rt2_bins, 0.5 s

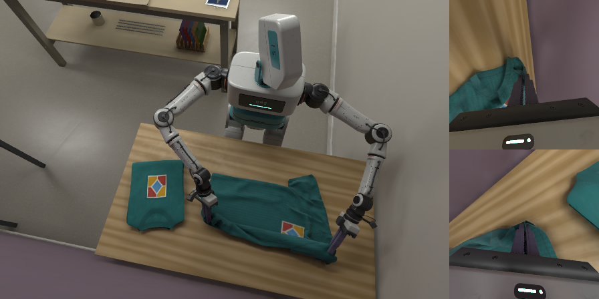R 651 -139 48, 56 20 -80, -42 -77 -48, 3. L 671 431 101, 78 -26 -57, 59 -1 81, 6. Base. Camera 825 -18 1384, -38 -8 -92, -21 98 0

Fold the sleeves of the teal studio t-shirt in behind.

0 131 128 126 128 128 128 248 131 127 125 129 128 129 245 128 128 128
